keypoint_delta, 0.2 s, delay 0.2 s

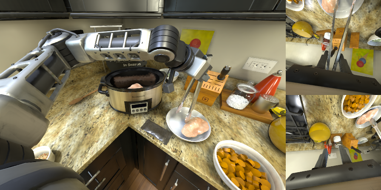R 464 151 64, 15 71 69, -98 0 21, 36. L 202 169 328, 75 55 37, -45 0 89, 33. Base. Head 28 38. Camera 436, 0 62 79, 100 0 0

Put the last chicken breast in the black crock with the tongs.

R500500500 L520482483503500497499500505 B500500500
